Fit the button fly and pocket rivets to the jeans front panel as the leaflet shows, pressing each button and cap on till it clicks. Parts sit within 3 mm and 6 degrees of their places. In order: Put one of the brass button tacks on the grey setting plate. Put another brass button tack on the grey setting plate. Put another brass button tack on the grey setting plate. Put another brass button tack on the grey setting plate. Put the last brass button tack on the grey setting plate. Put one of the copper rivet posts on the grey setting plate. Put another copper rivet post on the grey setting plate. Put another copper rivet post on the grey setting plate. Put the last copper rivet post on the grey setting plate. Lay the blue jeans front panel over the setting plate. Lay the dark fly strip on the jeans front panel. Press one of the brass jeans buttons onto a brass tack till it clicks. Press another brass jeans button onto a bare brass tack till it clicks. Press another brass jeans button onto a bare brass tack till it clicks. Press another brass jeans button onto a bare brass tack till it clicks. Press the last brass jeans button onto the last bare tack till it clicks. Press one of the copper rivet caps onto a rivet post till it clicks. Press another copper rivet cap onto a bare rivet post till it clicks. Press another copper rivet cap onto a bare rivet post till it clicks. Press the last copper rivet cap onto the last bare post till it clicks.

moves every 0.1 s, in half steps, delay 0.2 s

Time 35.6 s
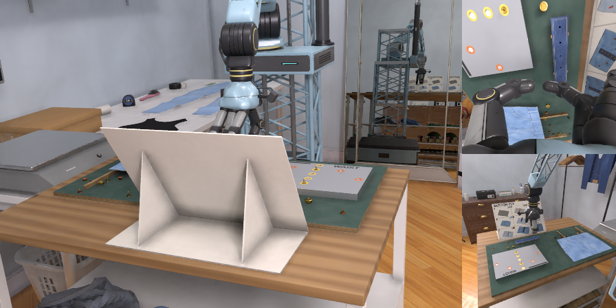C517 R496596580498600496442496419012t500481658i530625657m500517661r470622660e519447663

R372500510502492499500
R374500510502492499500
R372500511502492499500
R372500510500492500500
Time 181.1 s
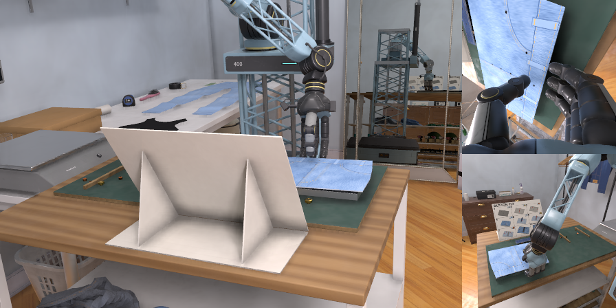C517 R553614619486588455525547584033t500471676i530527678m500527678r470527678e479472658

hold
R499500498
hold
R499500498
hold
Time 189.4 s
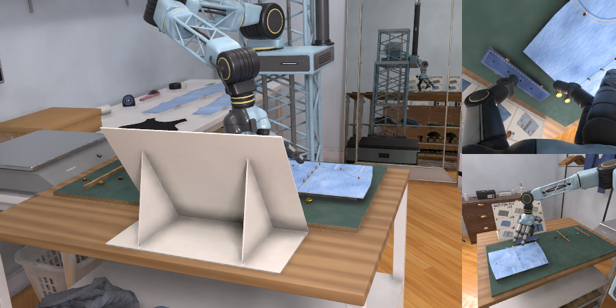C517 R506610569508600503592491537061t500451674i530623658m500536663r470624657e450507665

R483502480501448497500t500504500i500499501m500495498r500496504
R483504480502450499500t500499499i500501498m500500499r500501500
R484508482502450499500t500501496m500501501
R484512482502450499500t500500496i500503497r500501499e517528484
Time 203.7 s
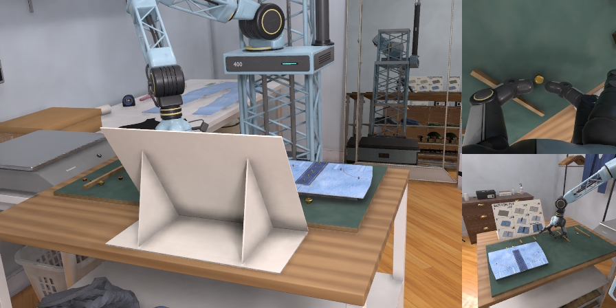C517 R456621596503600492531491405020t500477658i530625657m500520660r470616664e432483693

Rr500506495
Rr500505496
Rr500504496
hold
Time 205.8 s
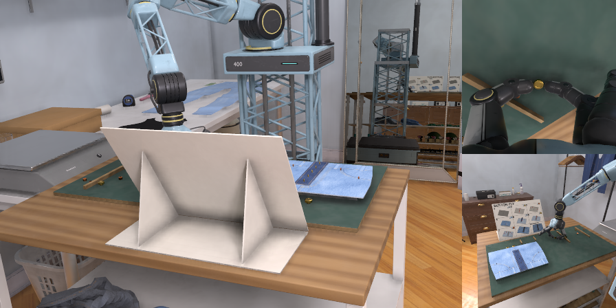C517 R456626596502600492531492405019t500478658i530625657m500520660r470625657e432486690

R498496501
R500492500
hold
Rt500501500m500498500
Rt500505500m500495500
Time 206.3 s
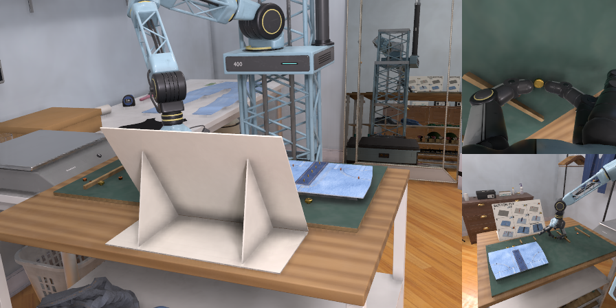C517 R456625596502600492531492405019t500477658i530625657m500520660r470625657e432485691

hold
Rt500504500m500495500
Rt500500501m500495500
Rt500500499i500499501m500497498r500499501
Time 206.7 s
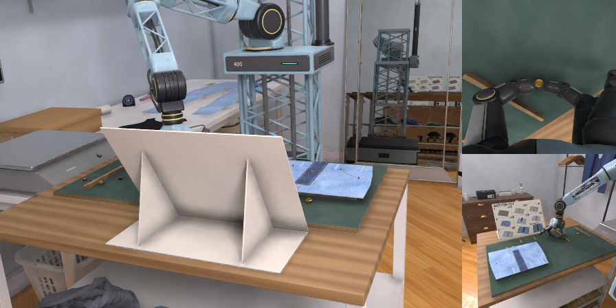C517 R456625596502600492531492405012t500481658i530625657m500516660r470625657e432485691

Rt500502498i500494505m500495497r500494505
R498494501i500493506m500496497r500493506
R500484500t500504499i500492506m500495498r500492506
R500474500t500504498i500492506m500494497r500492506
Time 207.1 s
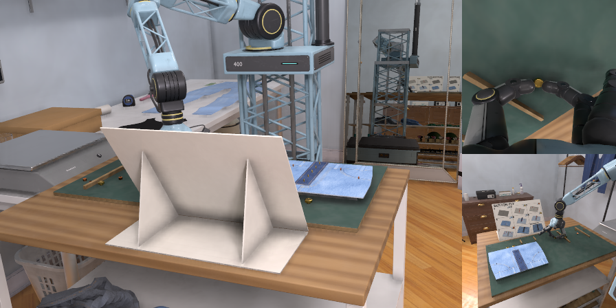C517 R456625596502600492531492405011t500480658i530620661m500515660r470620661e432485691

R501474502i500492505r500493505
R501484502i500493505r500493505
Rt500504498i500494504m500493497r500493504
R500500500t500505498i500494504m500492496r500494504
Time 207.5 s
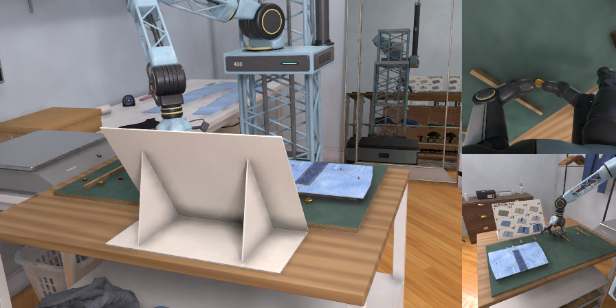C517 R456620596502600492531492405011t500481658i530611667m500515660r470611667e433482692

Ri500493504m500491495r500494504
R503496501t500506497i500493504m500490495r500493504
R513476502i500493504m500489495
R529458503i500494503r500495502
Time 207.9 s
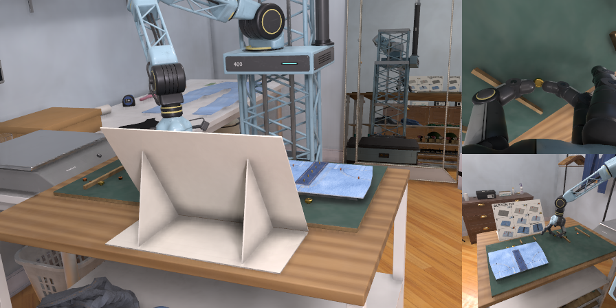C517 R456620596502600492531492405011t500481658i530603672m500515660r470603672e433481692

R563452508498498501500t500507497i500495502r500495502
R597462512e533454490
R623478515500498500500i500498501r500497502e542462476
R631490517e548468463
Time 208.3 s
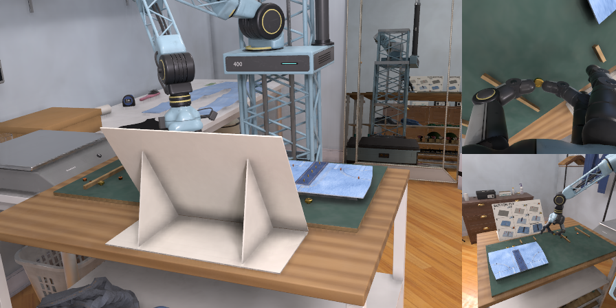C517 R468611597502600491532491406011t500481658i530596675m500515661r470597675e438472692

R636498519502498499500e556472455
R638500518e559474453
R639502520501498497500e564478453
R638500518e567480451
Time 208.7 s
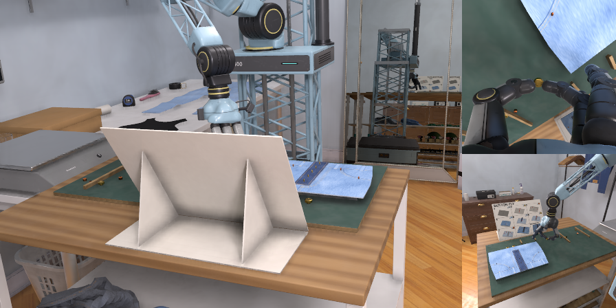C517 R496610601502600491532491406011t500481658i530595676m500515661r470595676e449466683

R638500518500498500500e569486450
R636500519500498500500
R636502519
R634502518501498497500e577496453
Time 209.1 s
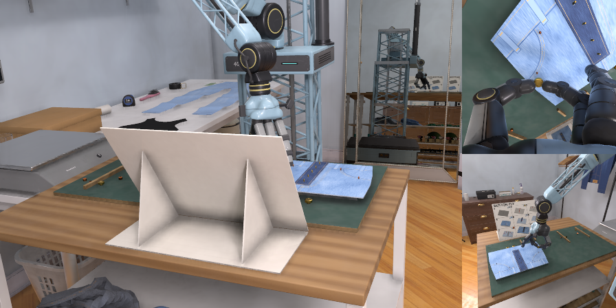C517 R525611605502600491533491406011t500481658i530595676m500515661r470595676e464462673

R619508516e567506456
R595514513e557512461
R563518508e539514471
R537518506e524514481
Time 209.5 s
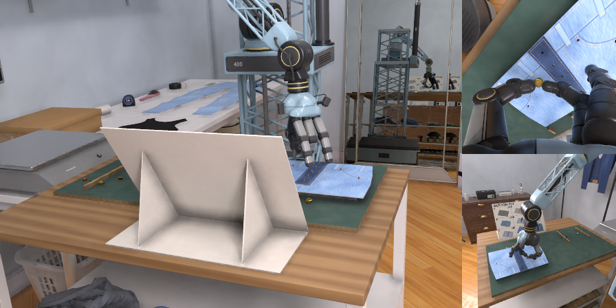C517 R549612609503600492534491406011t500481658i530595676m500515661r470595676e479462664

R514512502e511508490
R505506502500498500500e504504495
R500502500e499502498
Re497504499
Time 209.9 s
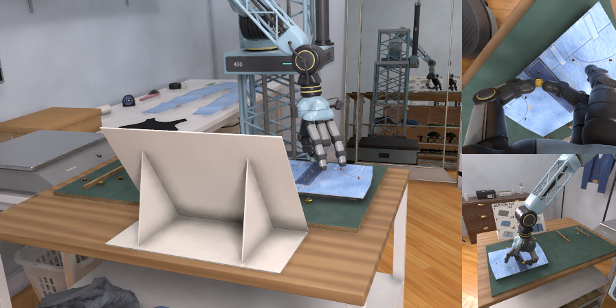C517 R554615609503600492534491406011t500481658i530595676m500515661r470595676e483464661

hold
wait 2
R503500501
R506502503
R509504504
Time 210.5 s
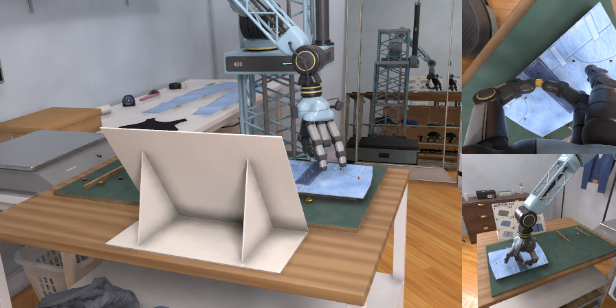C517 R554615609503600492535492407011t500481658i530595676m500515661r470595676e483465660

R510504506
R510504506
R506504503
R503506501
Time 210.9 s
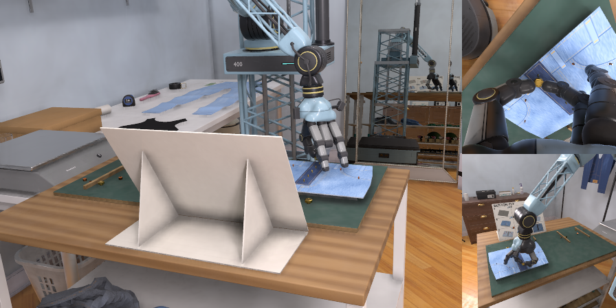C517 R556616610503600492535492407011t500481658i530595676m500515661r470595676e484465660

R500506500
R500504500
R500504500
R500504500
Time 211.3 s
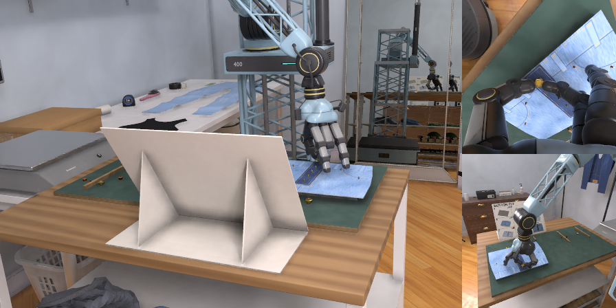C517 R556617611503600492535492407011t500481658i530595676m500515661r470595676e485465659

R500500500
hold
hold
hold
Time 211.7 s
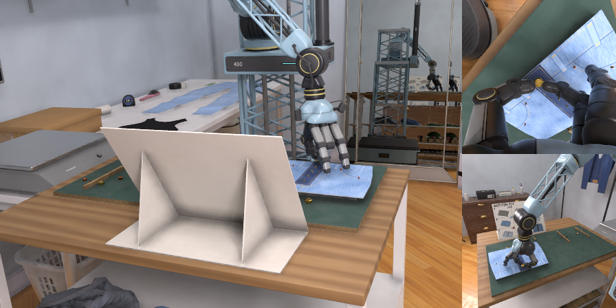C517 R556617610503600492535491407011t500481658i530595676m500515661r470595676e485465659

hold
hold
R500496500
R500490500
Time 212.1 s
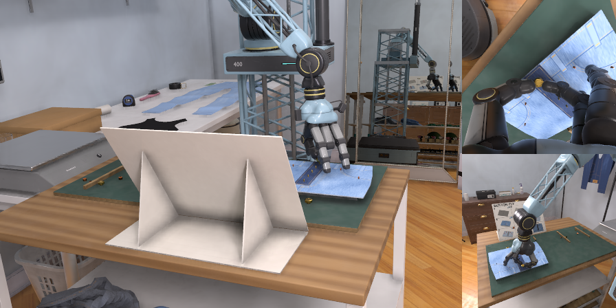C517 R557617610503600492535491407011t500481658i530595676m500515661r470595676e485465659

R495488498
R490490498t500506497i500499500m500489493r500499500
R489496497
R491498496
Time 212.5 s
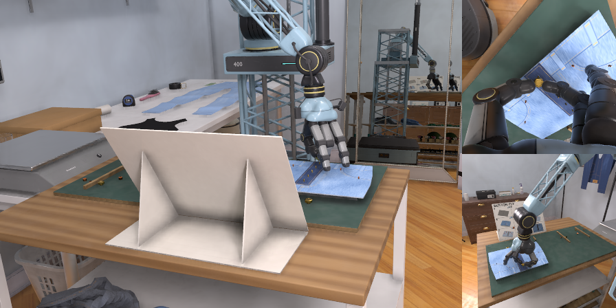C517 R556615610503600492535491407011t500481658i530595676m500515661r470595677e484464660

R494500497
R495500498
R497500499
hold
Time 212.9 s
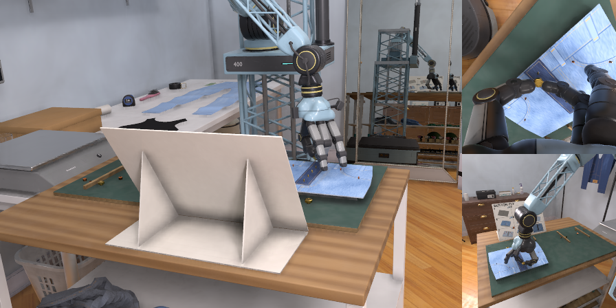C517 R554615609503600492535491407011t500481658i530594676m500515661r470594677e483464660

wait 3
R501500502
R506502503
R509502504
R512502505
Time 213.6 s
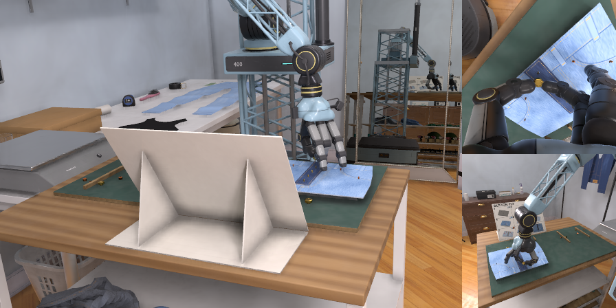C517 R555615610503600492535491407011t500481658i530594676m500515661r470594677e484464660

R510502506
R507504505
R504506503
R502506499
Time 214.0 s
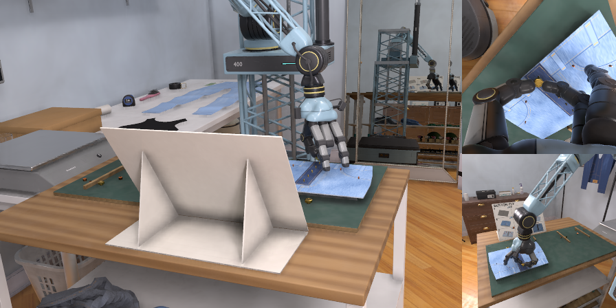C517 R557616611503600492535492407011t500481658i530594676m500515661r470594677e485464660

R500506500
R500504500
R500504500
R500500500
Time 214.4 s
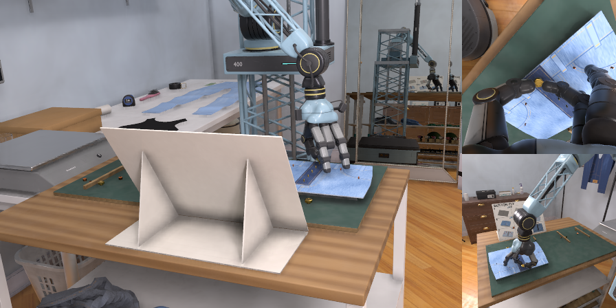C517 R557617611503600492535492407011t500481658i530594676m500515661r470594677e486465659

hold
hold
hold
hold
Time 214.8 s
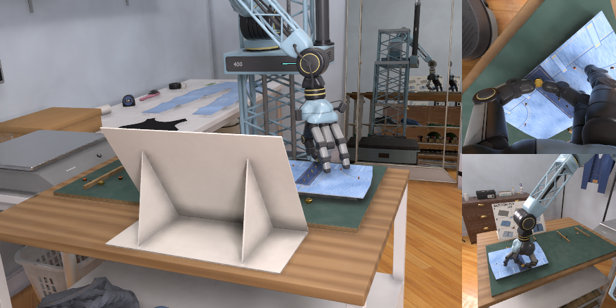C517 R557617611503600492535491407011t500481658i530594676m500515660r470594677e486465659

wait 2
R500496500
hold
R499496498
R499500498
R499502498
R500504500
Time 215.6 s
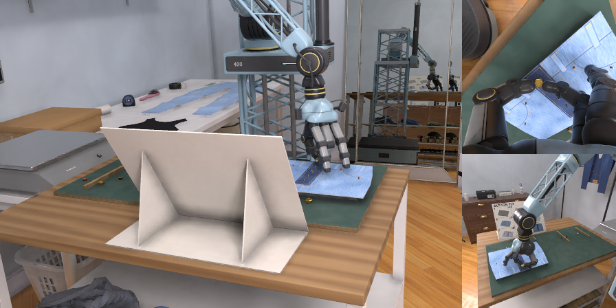C517 R557617610503600492535491407011t500481658i530594676m500515660r470594677e486465659

R500504500
R500504500
R500506500
hold
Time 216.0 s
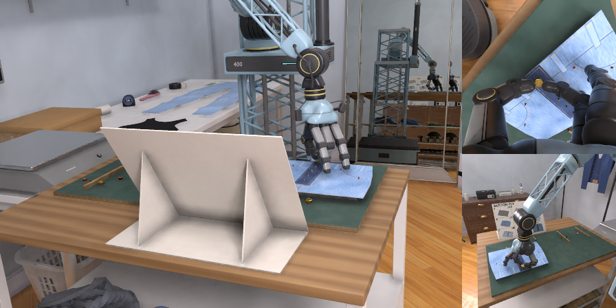C517 R557618610503600492535492407011t500481658i530594676m500515660r470594677e486465659

R498504501
R498504501
R500506500
R500506500
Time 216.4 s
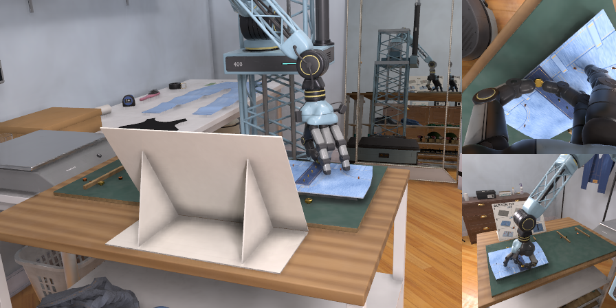C517 R557619610503600492535491407011t500481658i530594676m500515660r470594677e486466658

R500500500
hold
hold
hold
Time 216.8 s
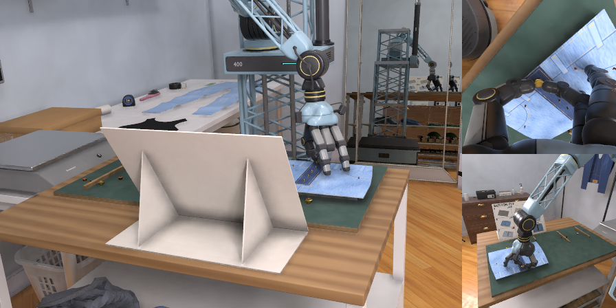C517 R557619610503600492535492407011t500481658i530594676m500515660r470594677e486466658

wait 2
Rt500505497m500492496
Rt500501499m500498499
R500498500t500499500m500501500
hold
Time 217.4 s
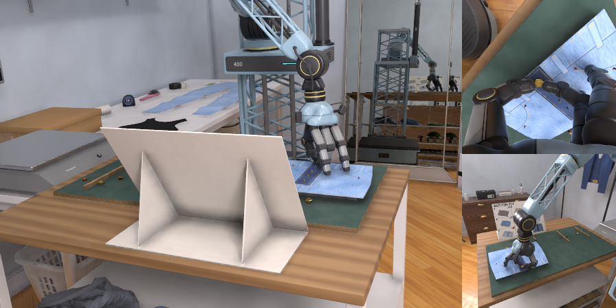C517 R557619610503600492535492407011t500481658i530594676m500515661r470594677e486466658

Rt500498500m500502500
Rt500496500i500513494m500504500r500513494
Ri500520489m500504500r500517491
Rt500498500i500520488r500517490
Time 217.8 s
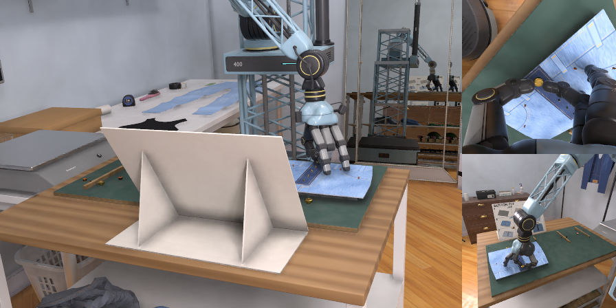C517 R557619610503600492535491407015t500479658i530597675m500517661r470597675e486466658

Ri500516489r500514490
Ri500511491r500513490
Ri500507494r500510492
R498496501r500507495
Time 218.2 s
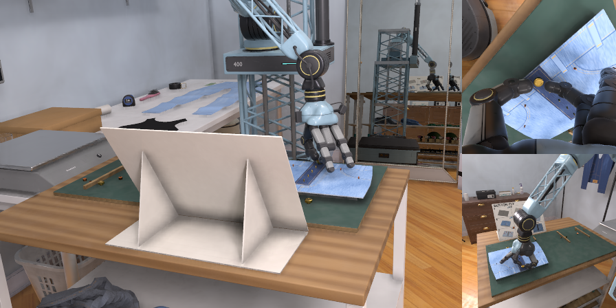C517 R557619610503600492535491407019t500477658i530620661m500520661r470618663e486466658

R498494501
R500494500i500501499r500501499
Ri500501499
hold
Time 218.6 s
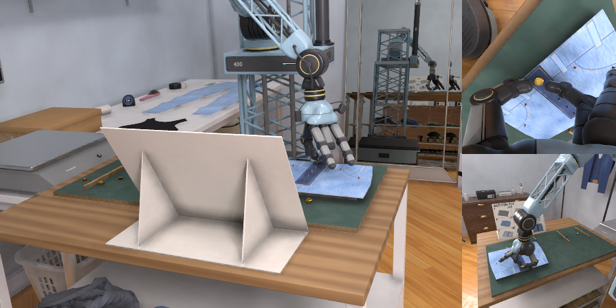C517 R557618610503600492535491407020t500477658i530624658m500520661r470624658e486465659

Rr500503497
hold
R500496500
R500492500
R499486503
R495482503
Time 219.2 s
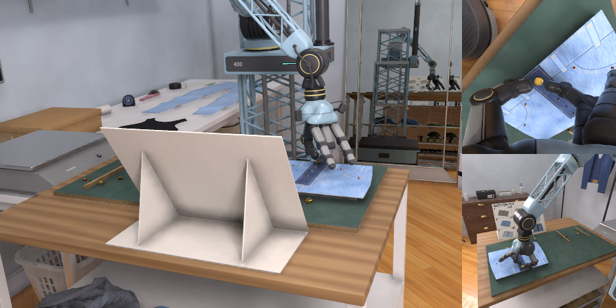C517 R557617610503600492535491407020t500477658i530624657m500520661r470622659e486464659

R476478501498504501500
R450476499500506500500
R420480502500512500500e448480539
R395484503500516500500e436482545
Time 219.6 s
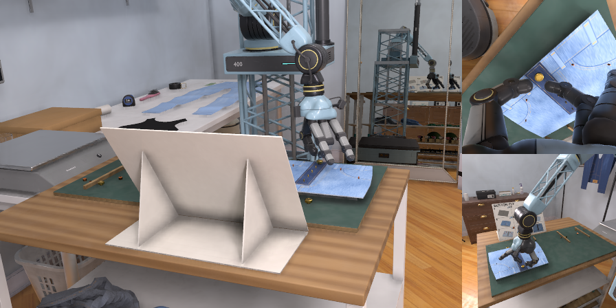C517 R553613611502600491533491406020t500477658i530624657m500520661r470622659e484460663

R379490502500518500500e431484550
R372494502500520500500e432486551
R369498503500522500500e435492552
R369498503500520500500
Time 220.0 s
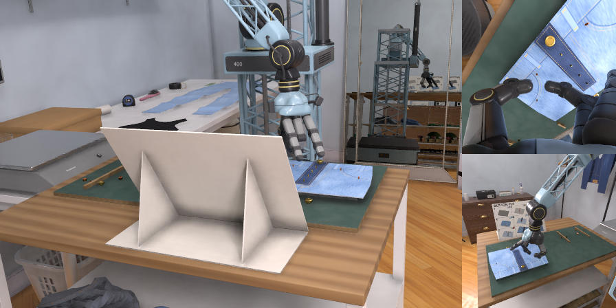C517 R532610611502600491523491403020t500477658i530624657m500520661r470622659e470457673

R368500502500520500500
R368500502500520500500e441502551
R368500502500520500500e439508552
R369500503500520500500e443510550
